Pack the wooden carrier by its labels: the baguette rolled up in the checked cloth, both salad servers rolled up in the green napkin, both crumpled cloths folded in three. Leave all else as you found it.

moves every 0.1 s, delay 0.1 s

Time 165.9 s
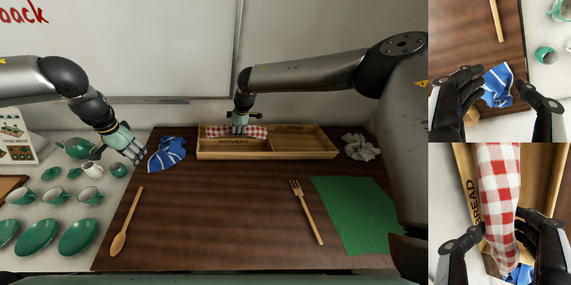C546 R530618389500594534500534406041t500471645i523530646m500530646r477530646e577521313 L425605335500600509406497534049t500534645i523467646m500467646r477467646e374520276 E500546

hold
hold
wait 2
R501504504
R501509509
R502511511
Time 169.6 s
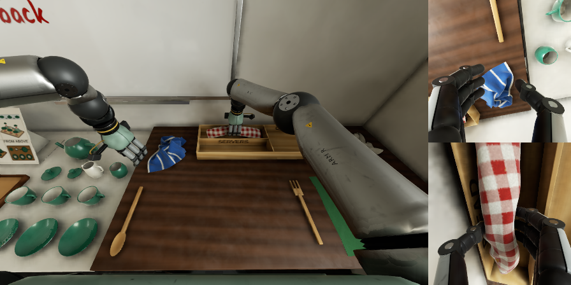C546 R530637409500598522500522402041t500471645i523530646m500530646r477530646e550550320 L425605335500600509406497534049t500534645i523467646m500467646r477467646e374520276 E500546

R502509498
R500509498499500500500
R500509498499500500500
R500508498499500500500
R501505497
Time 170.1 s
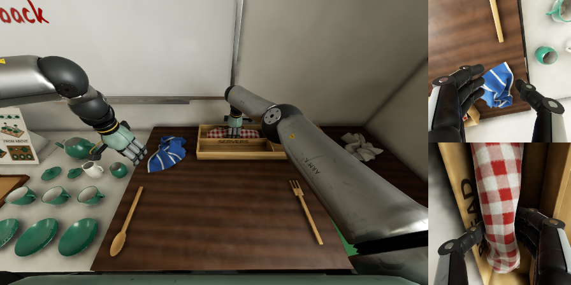C546 R530642409500598520500520402041t500471645i523530646m500530646r477529646e544557319 L425605335500600509406497534049t500534645i523467646m500467646r477467646e374520276 E500546

hold
hold
hold
hold
R501499496
R501499495
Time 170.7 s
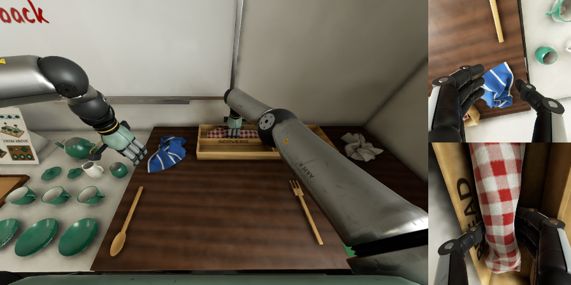C546 R530644409500598519500519402041t500471645i523530646m500530646r477529646e543559319 L425605335500600509406497534049t500534645i523467646m500467646r477467646e375520276 E500546

hold
hold
R502498497
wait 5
Rt500507499i500497500m500496500r500497500
Rt500500499i500501500m500501500r500501500
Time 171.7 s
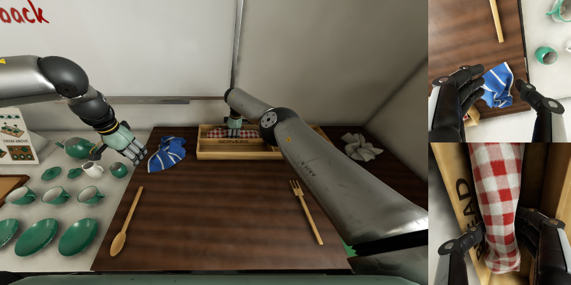C546 R530644409500598519500519402041t500471645i523530646m500530646r477529646e543558319 L425605335500600509406497534049t500534645i523467646m500467646r477467646e374520276 E500546

Rt500495500i500502500m500503500r500503500
Rt500494500i500503500m500503500r500503500
Ri500502500m500503500r500503500
hold
Rm500501500r500501500
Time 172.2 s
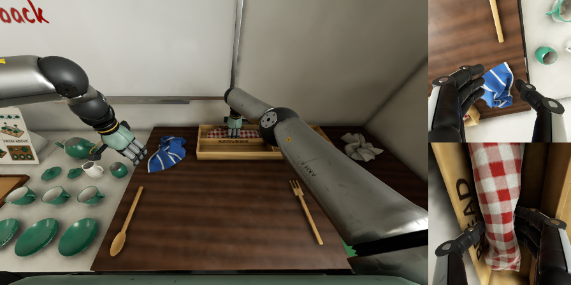C546 R530643409500598519500519402049t500466644i523533646m500533646r477533646e543558319 L425605335500600509406497534049t500534645i523467646m500467646r477467646e374520276 E500546

Rt500497500i500502500m500502500r500502500
Rt500495500i500505500m500504500r500504500
Rm500505500r500505500
Rt500494501i500506500m500506500r500505500
Rt500493501r500505500
Rt500492501i500506500m500506500r500505500
Rt500491501r500506500
R501500496t500490500i500506500m500506500
hold
Rt500488500i500506500m500506500r500506500
Ri500507500m500507500
Rt500487501r500507500
Rt500486501
Rt500485501i500507500m500507500
Rt500484500m500508500r500507500
Ri500508500r500508500
Rt500483500
Rt500482500
Rt500481500m500508500
Rt500480500
Rr500508500
Rt500479499i500508499
Rt500478499i500509499m500508499
hold
Rt500477499m500509499r500509499
Rt500476499
hold
Rt500475498i500511499m500511499
Rt500474498r500510499
Ri500512499
Rt500473498r500511499
Rt500472498m500513499
Ri500514500m500513500r500512500
Rt500471498
Rt500470498m500514500r500513500
Rt500469497i500514499r500513499
hold
Rt500468497m500513499
Rt500467497i500514499r500513499
hold
Ri500515499m500514499r500514499
hold
Rt500466497
Rm500514498
Ri500515498r500515499
hold
Rt500465497m500515499
Ri500516499m500516499
Ri500517499
Rr500516499
Rm500517499
Ri500517499
R501499496t500466497r500515498
R501497496t500464496i500518498m500518498r500517498
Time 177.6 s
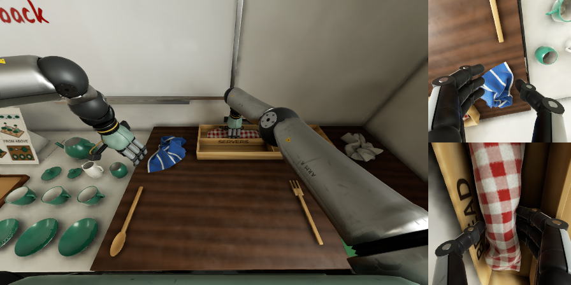C546 R530643409500598519500519402051t500466645i523535647m500535647r477535647e543558319 L425605335500600509406497534049t500534645i523467646m500467646r477467646e374520276 E500546

R501494496i500518498
R501489496m500518498e499497501
R501484495i500517498e501493501
R502481495e504489501
R502477495i500512499m500512499r500511499e507484501
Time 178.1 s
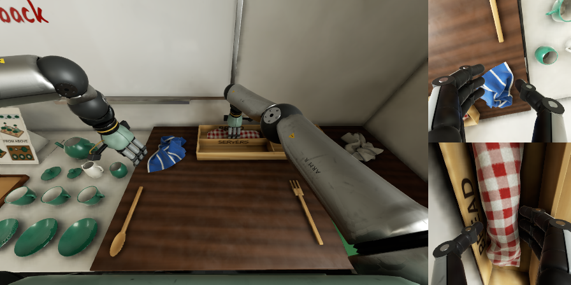C546 R530639408500598519500519402062t500462645i523542646m500542646r477542646e544556319 L425605335500600509406497534049t500534645i523467646m500467646r477467646e374520276 E500546

R502478495t500494501i500502500m500502500r500501500
R503483494t500519500i500490501m500490501r500490501
R503484493t500533500i500485501m500485501r500486501
R504483492t500505501i500498501m500498501r500498501
R507483489t500497500i500499500m500500501r500499500
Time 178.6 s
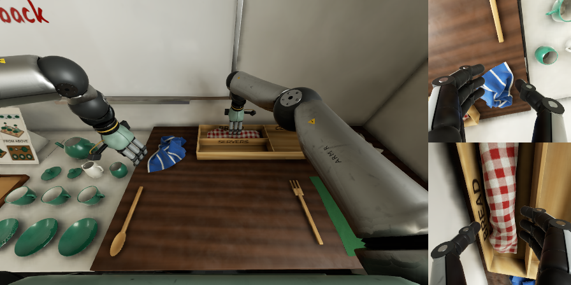C546 R530629406500598519500519402059t500463645i523540647m500540646r477539647e550546320 L425605335500600509406497534049t500534645i523467646m500467646r477467646e375520276 E500546

R511482487t500495500i500499500m500499500r500498500
R513482486t500501500i500499500m500499500r500499500
R515481485t500508499i500498500m500497499r500498500
R517481483501500500500t500501500m500499500r500499500
R519480482t500501500
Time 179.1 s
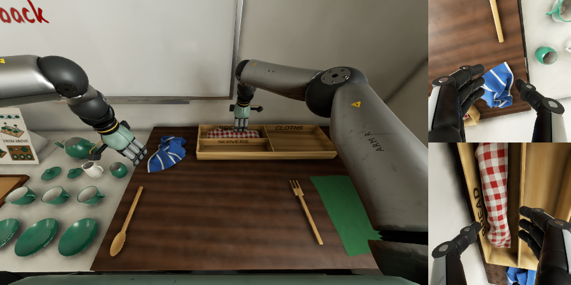C546 R536620400500598520500520402061t500461645i523540647m500539647r477539647e564535319 L425605335500600509406497534049t500534645i523467646m500467646r477467646e374520276 E500546

R521480481t500504500i500496500m500497500r500496500
R522480480t500501500i500499500m500499500r500499500
R523480480t500502500i500499500m500499500r500499500
R522481481t500499500i500499500m500499500
R515488487
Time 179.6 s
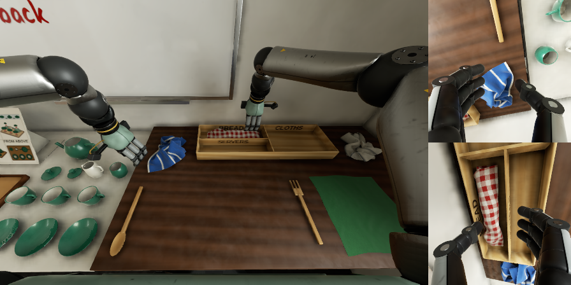C546 R547609391500598521500521402057t500463645i523538647m500538647r477537647e583526313 L424605335500600509406497534049t500534645i523467646m500467646r477467646e374520276 E500546

hold
R500499498500500500500
hold
hold
R501499499
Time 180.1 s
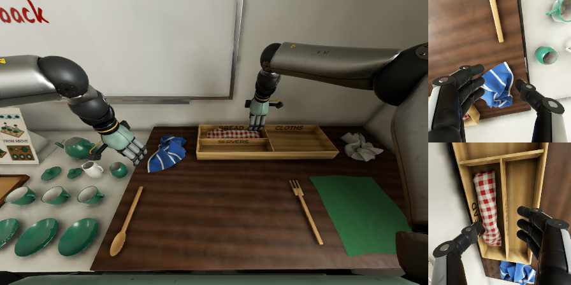C546 R549607388500598521500521402057t500462645i523537647m500537647r477537647e588524311 L425605335500600509406497534049t500534645i523467646m500467646r477467646e374520276 E500546

hold
R499500495500504501500t500503500i500496500m500496500r500496500 L500503492500499500500t500497500i500503500m500503500r500503500
R496500488499511501500t500505500i500495500m500495500r500495500 L498509479499497500500t500498500i500501500m500501500r500501500
R494500483498516502500i500495500m500495500r500495500e498498500 L497513469499496500500t500493499i500504500m500503500r500503500
R492499481498517502500t500505500i500495500m500495500r500495500e496493499 L496514467499495500500t500498500i500502500
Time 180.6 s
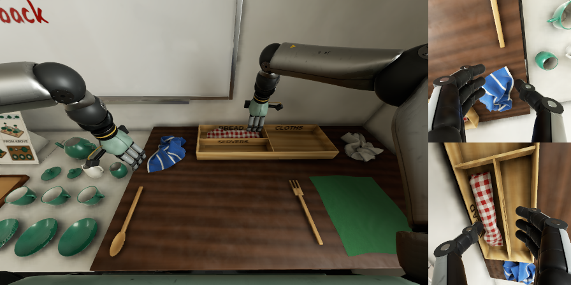C546 R548608385501598520489520403052t500464645i523534647m500534647r477534647e588524311 L424608329500600508405497531046t500533645i523468646m500469646r477468646e372521274 E500546

R493499481498517502500t500502500i500499500m500499500r500499500e497494499 L496514469499495500500t500497500
R492501482498517502500t500505499i500497499m500497499r500497499e496496500 L497514471498495500500t500492498i500505499m500505499r500505499
R493501482498517502500t500502500i500498500m500498500r500498500e496496500 L498514473498496500500t500499500i500501500m500501500r500501500
R494501482498517502500t500504500i500497500e496495500 L498514475499496500500t500501500
R494500481498517502500t500501500i500499500e496496500 L498514475499495499500
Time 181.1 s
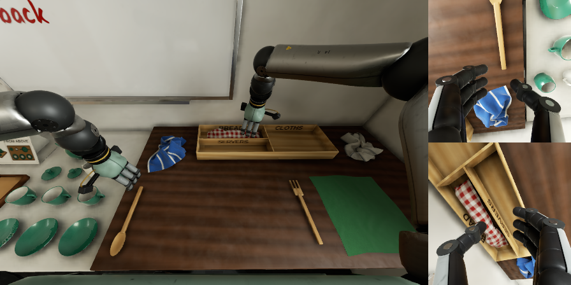C546 R544608376503599516458516411043t500469645i523530647m500530646r477530646e588521310 L422616314499600506403498523037t500527644i523472646m500472646r477472646e366528267 E500546

R493500481498517502500e495494499 L498514476498495499500t500503501
R493500482498517502500e495495500 L498514479498495500500
R493500482497517502500e496497500 L498513481499495500500
R494501482497517502500e496496499 L499513483499495500500
R494500482498517502500e497496499 L499513485498495500500
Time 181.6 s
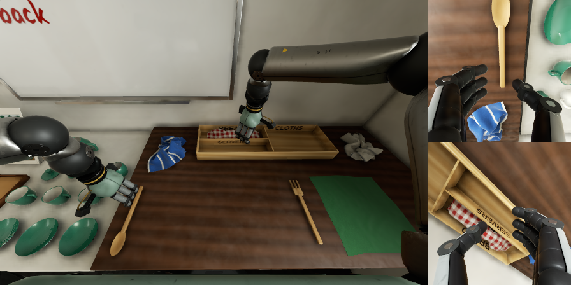C546 R540609367504599511431511428042t500470645i523529647m500529647r477529647e588517309 L420624303500600504401500514041t500531645i523471646m500472646r477471646e362535261 E500546

R493499482498517502500e499499500 L500513487498496500500
R494500482498518502500e499500501 L500513488499496500500
R494501482498518502500e498496499 L500513491499495500500
R493500481498517502500e498496499 L500513493499495500500
R493500481498517502500 L500513496499496500500
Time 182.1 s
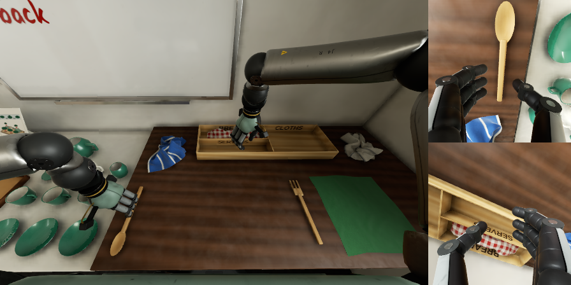C546 R536609358504600506411506454042t500470645i523529647m500529647r477529647e588515308 L420632297500600501400500505041t500531645i523471646m500472646r477471646e361540259 E500546

R494500482498517502500 L501513497
R494501483498517502500e500500500 L501512497
R494501482498517502500e498495498 L501512497e500509502
R493500481498517502500e498495498 L500512497e500510502
R493500482498517501500 L500512498e500508503
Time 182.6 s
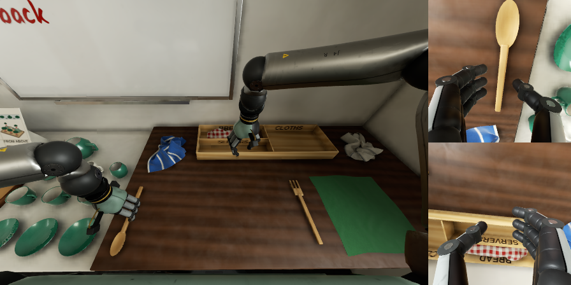C546 R531610348502600502401502485042t500470645i523529647m500529647r477529647e589514307 L420639296500600500400500502041t500531645i523471646m500472646r477471646e361543261 E500546

R495500485498514501500 L501509499
hold
hold
L501499499
hold
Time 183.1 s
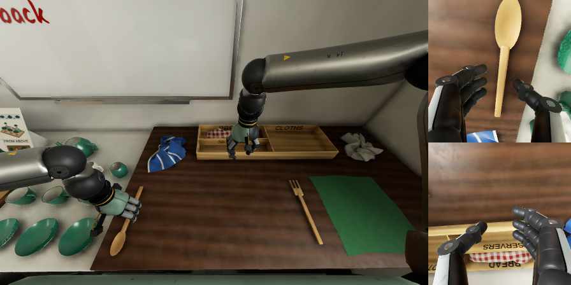C546 R529610344501600500400501500042t500470645i523529647m500529647r477529647e589514307 L420642296500600500400500502041t500531645i523471646m500472646r477471646e361545262 E500546

hold
hold
R500500501 L502499500
hold
L501499500
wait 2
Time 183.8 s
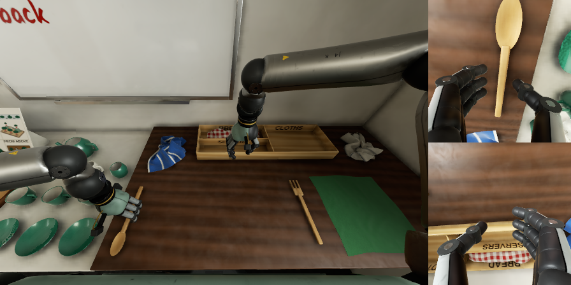C546 R529610344501600500400501500042t500470645i523529647m500529647r477529647e589514307 L420643296500600500400500502041t500531645i523471646m500472646r477471646e361545262 E500546

L500505499t500499500i500501500m500501500r500501500
L500511499t500496500i500504500m500503500r500504500
L500512498t500497499i500501500m500501500r500501500e500510502
L499510498t500499500
L499507498t500499500i500500501r500499500
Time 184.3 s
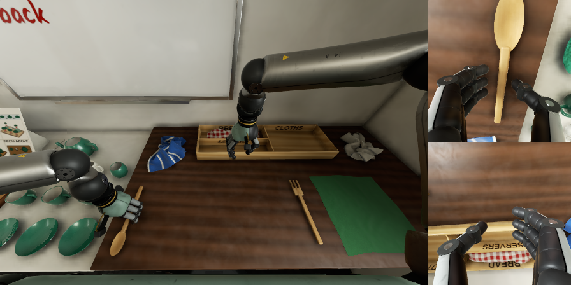C546 R529610344501600500400501500042t500470645i523529647m500529647r477529647e589514307 L419647296500600500400500502037t500528645i523474646m500473646r477473646e361547263 E500546

L500503499t500496500i500502500m500502500r500502500
L501501499t500499500i500501500m500501500r500501500
Lt500499500i500502500
Lt500495499i500504499m500503500r500503500
Lt500499500i500502500m500501500r500501500
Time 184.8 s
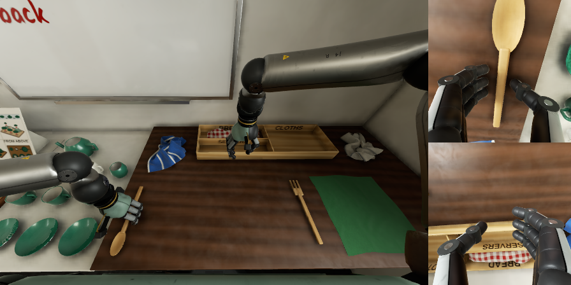C546 R529610344501600500400501500042t500470645i523529647m500529647r477529647e589514307 L419649296500600500400500502035t500526645i523474647m500474646r477474646e361548263 E500546

Lt500498500i500503500m500504500r500504500
Lt500498500m500501500r500501500
Lt500500501i500501500
Lt500498500i500503500m500503500r500503500
Lt500499500i500501500m500500501r500500501
Lt500496499i500503500m500502500r500502500
Lt500498500r500502500
Lt500499500i500501500r500501500
Lt500496499i500502499m500503499r500503499
Lt500499500i500501500m500503500r500502500
Lt500498500i500502500m500501500
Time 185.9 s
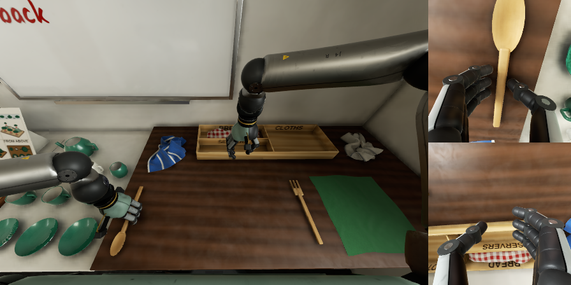C546 R529610344501600500400501500042t500470645i523529647m500529647r477529647e589514307 L419649296500600500400500502025t500521644i523480646m500479646r477479647e361548263 E500546

Lt500501501i500500501
Lt500497500i500503500m500503500r500503500
Lt500496500i500505500m500504500r500505500
hold
Lt500496500i500505500m500504500r500505500
Lt500496500i500505500m500504500r500505500
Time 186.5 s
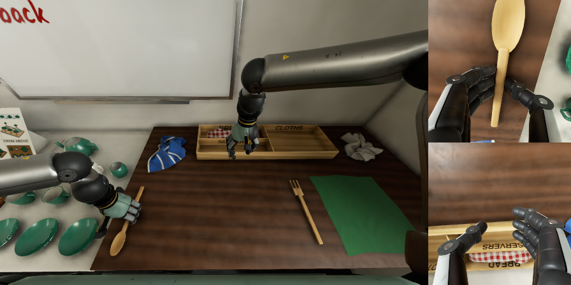C546 R529610344501600500400501500042t500470645i523529647m500529647r477529647e589514307 L419649296500600500400500502016t500517644i523486647m500484646r477484647e361548263 E500546

Lt500501500i500502500m500504500r500499500
Li500499500m500504500r500499500
Lt500497499i500502499m500500499r500502499
Lt500492497i500504498m500501499r500505498
Lt500488496i500507498m500503499r500507498
Lm500504499
hold
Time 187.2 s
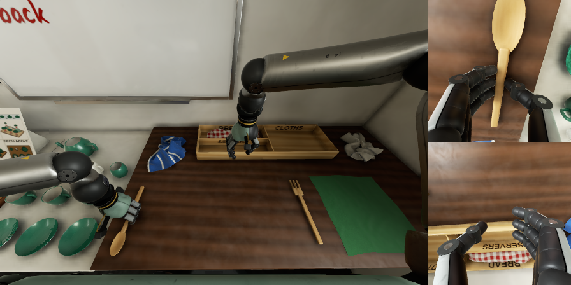C546 R529610344501600500400501500042t500470645i523529647m500529647r477529647e589514307 L419649296500600500400500502012t500516644i523487646m500486646r477486646e361548262 E500546

Lm500504498r500506498
hold
hold
L501496499
L501493499
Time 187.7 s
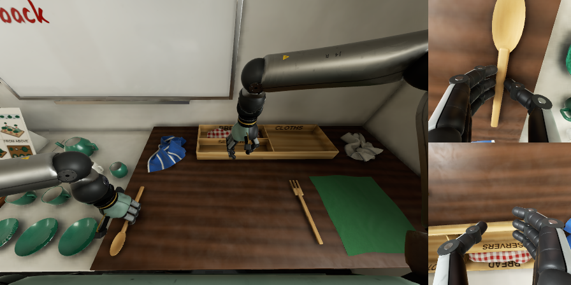C546 R529610344501600500400501500042t500470645i523529647m500529647r477529647e589514307 L419649296500600500400500502012t500516644i523488647m500486646r477486647e361548263 E500546

L501491499
L501489499500501500500
L502485501500503500500
L503483502500504500500
L505479503500505500500
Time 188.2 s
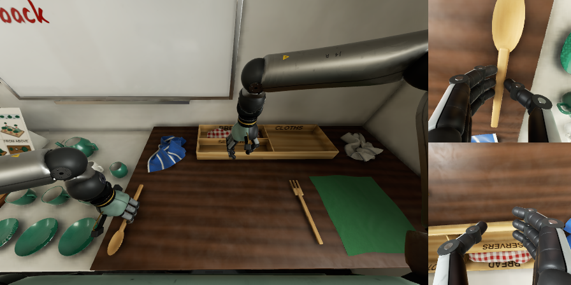C546 R529610344501600500400501500042t500470645i523529647m500529647r477529647e589514307 L419644296500600500400500504012t500516644i523488647m500486646r477486647e360547261 E500546

L507476505500505501500
L508476507500504501500
L509477508500504500500
L509479508500505500500
L509482508500506500500
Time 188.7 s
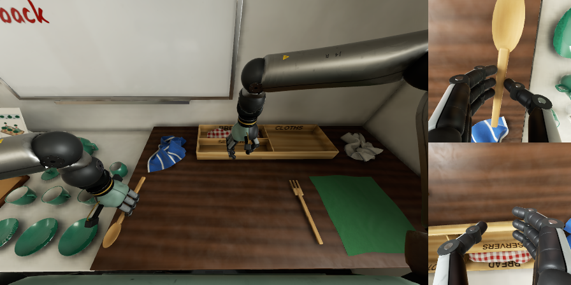C546 R529610344501600500400501500042t500470645i523529647m500529647r477529647e589514307 L423632300500600500401500513012t500516644i523488647m500486646r477486647e362542264 E500546

L510485510500509500500e508485514
L511488510500513500500
L512490511500515500500
L513490512500515500500e512485517
L514490514500514500500e515479518
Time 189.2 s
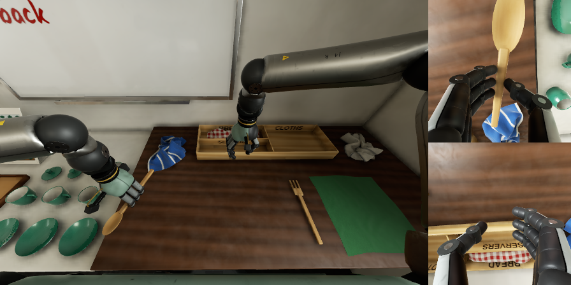C546 R529610344501600500400501500042t500470645i523529647m500529647r477529647e589514307 L428625305500600500405500532012t500516644i523488647m500486646r477486647e366536271 E500546

L515490515500514500500e516481518
L516491516500515500500
L517492517500515500500
L518493518501515500500
L519493519501515499500
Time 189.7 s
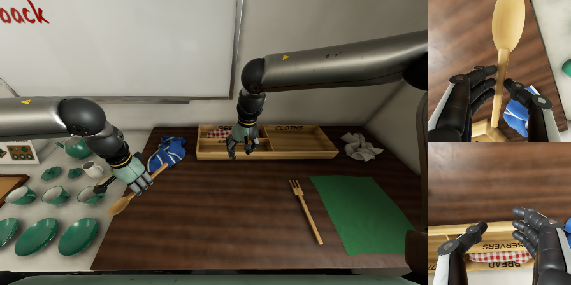C546 R529610344501600500400501500042t500470645i523529647m500529647r477529647e589514307 L436620314500600500418500557012t500516644i523488647m500486646r477486647e374527281 E500546

L520494521500515499500
L521495521500514500500
L522496523501514500500
L521497522501514500500e524492520
L513499513500509500500
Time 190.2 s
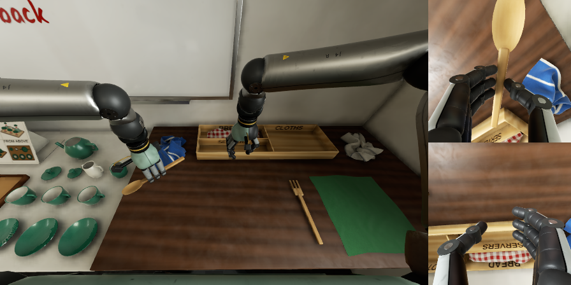C546 R529610344501600500400501500042t500470645i523529647m500529647r477529647e589514307 L448617327500600500438500579012t500516644i523488647m500486646r477486647e388522294 E500546

L504499503
hold
hold
hold
hold
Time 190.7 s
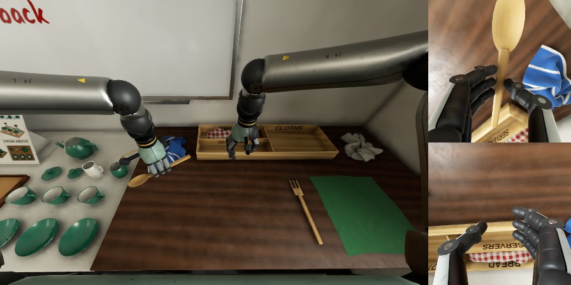C546 R529610344501600500400501500042t500470645i523529647m500529647r477529647e589514307 L450618329500600500443500582012t500516644i523488647m500486646r477486647e389521295 E500546

B499498500
Li500507497m500503499 B495491500
B490481500
B485471500
B480463499
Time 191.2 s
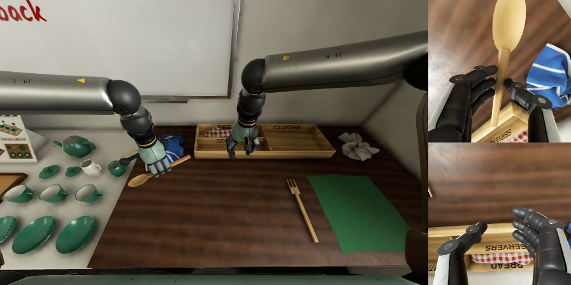C546 R530610344501600500400501500042t500470645i523529647m500529647r477529647e591514306 L451618329501600500442501582012t500516644i523488646m500486646r477486647e390521294 E500546

B475455499
B472448499
B471445499
B469442499
B469442500
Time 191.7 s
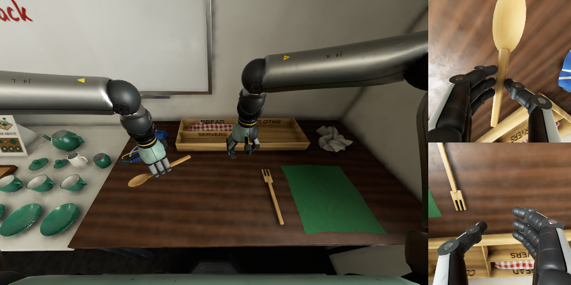C546 R529610344501600500400501500042t500470645i523529647m500529647r477529647e586514308 L450617329500600500443500582012t500516644i523488646m500486646r477486647e386521296 E500546

B469442499
B470444499
B472448499
B476454499
B479462499
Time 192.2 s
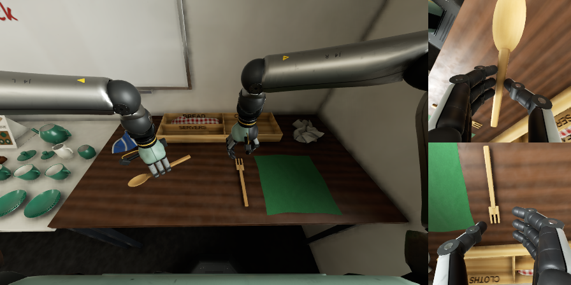C546 R529610344500600500400500500042t500470645i523529647m500529647r477529647e585514309 L449617329500600500442500582012t500516644i523488646m500486646r477486647e385521296 E500546

L499500500 B484471500
B489480500
R497499499500500500500 B495490500
hold
hold
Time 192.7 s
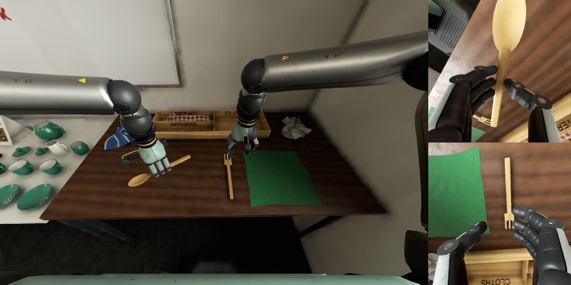C546 R529610344500600500400500500042t500470645i523529647m500529647r477529647e588515307 L449618330500600500442500582012t500516644i523488646m500486646r477486647e388521295 E500546

hold
hold
hold
hold
hold
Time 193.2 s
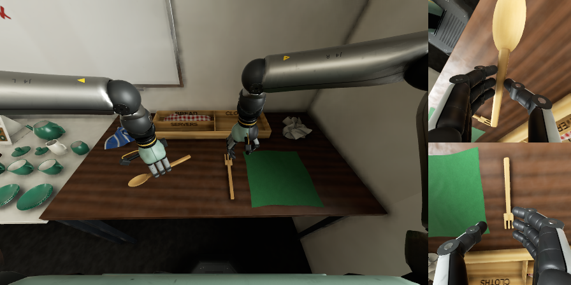C546 R529610344500600500400500500042t500470645i523529647m500529647r477529647e589514307 L450617329500600500442500582012t500516644i523488646m500486646r477486647e389521295 E500546

hold
R498510500
R495519500
R494524501
R495524501
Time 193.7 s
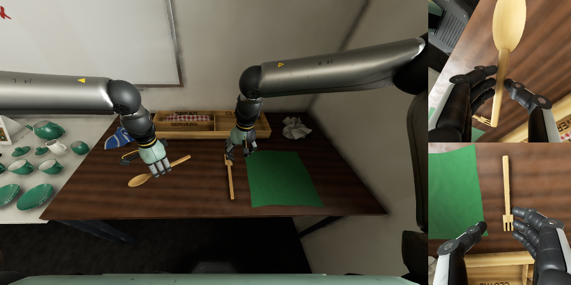C546 R528616344500600500400500500042t500470645i523529647m500529647r477529647e588517308 L450618329500600500442500582012t500516644i523488646m500486646r477486647e389521295 E500546

R495523501
R494523501
R494524501
R495523500500499500500e491512507
R495523501
